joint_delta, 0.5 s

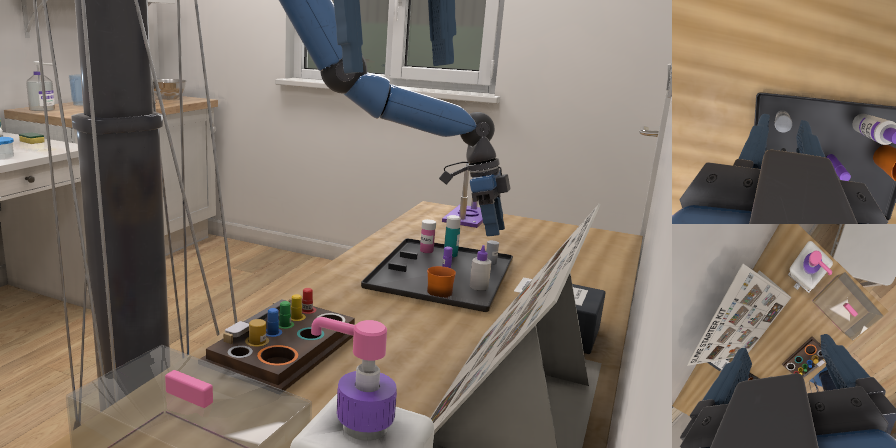R joints -11 60 58 0 -109 33, 732 -84 483, 15 3 -99, -36 -93 -8, 94. L joints 51 24 51 10 -61 -35, 438 609 88, 27 10 -96, 34 -94 0, 39. Torso joints 845. Base. Camera 1193 -606 517, -69 66 -30, 68 73 4

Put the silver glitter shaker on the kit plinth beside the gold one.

R500501498500501500500 L498514451502536496500 B500500500
